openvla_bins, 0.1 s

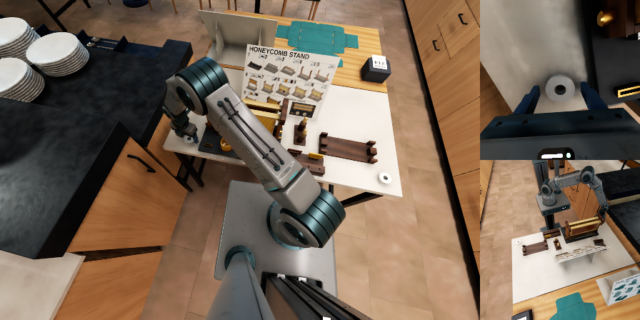R -257 -110 902, -1 40 91, 92 37 -16, 74. Base. Head 8 66. Camera 1599, 0 -41 -91

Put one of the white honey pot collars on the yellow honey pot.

128 128 128 128 128 128 103 128 128 128 128 128
